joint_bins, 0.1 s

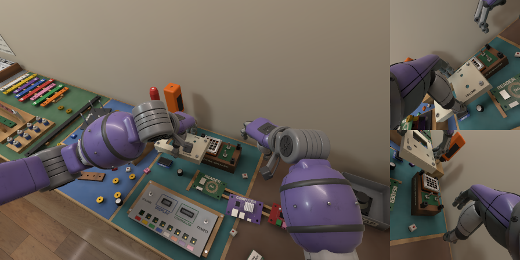R joints 60 33 -30 91 58 -59 -35, 602 -141 116, 31 2 -95, 53 82 19, 68, tips 15 5 124, 24 88 126, 6 88 126, -10 40 66. L joints 65 17 -50 109 10 -103 47, 514 52 131, 1 15 -99, -100 1 -1, 75, tips 14 -3 125, 21 -93 126, 3 -92 125, -13 -91 121. Torso joints 456. Base. Camera 182 -197 630, 58 36 -74, 45 -89 -7

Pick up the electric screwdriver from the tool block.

127 129 129 129 127 130 129 182 128 128 128 128 128 128 128 128 128 128 128 128 132 122 128 114 128 135 126 159 128 128 128 128 128 128 128 128 128 128 128 128 128 128 128 128
